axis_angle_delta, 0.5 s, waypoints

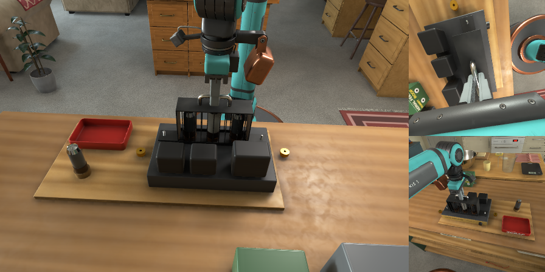R 596 -43 185, 0 0 -100, -99 -17 0, 9. Base. Camera 1117 36 547, -72 -14 -68, -21 98 2

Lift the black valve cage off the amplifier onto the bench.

position: 1.7 0.3 13.4; rotation: 0.00 -1.00 0.01 0.1; gripper: 0.0
base: 0.0 0.0 0.0
